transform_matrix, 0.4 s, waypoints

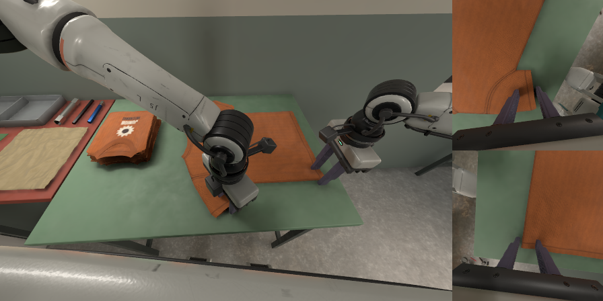R 408 -258 814, 1 0 -100, 99 15 1, 42. L 300 17 814, 1 0 -100, -76 -64 -1, 45. Base. Head 5 52. Camera 143 7 1238, 62 5 -79, 9 -100 0
right matrix: -0.148 0.989 0.013 0.408 0.989 0.148 0.000 -0.258 -0.002 0.013 -1.000 0.814; gripper: 0.042
left matrix: 0.645 -0.764 0.013 0.300 -0.764 -0.645 0.004 0.017 0.005 -0.012 -1.000 0.814; gripper: 0.045
base: 0.000 0.000 0.000
head: 0.086 0.908

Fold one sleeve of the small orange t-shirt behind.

right matrix: -0.148 0.989 -0.002 0.407 0.989 0.148 -0.001 -0.259 0.000 -0.002 -1.000 0.810
left matrix: 0.644 -0.765 0.001 0.301 -0.765 -0.644 0.000 0.017 0.001 -0.001 -1.000 0.809
head: 0.083 0.908
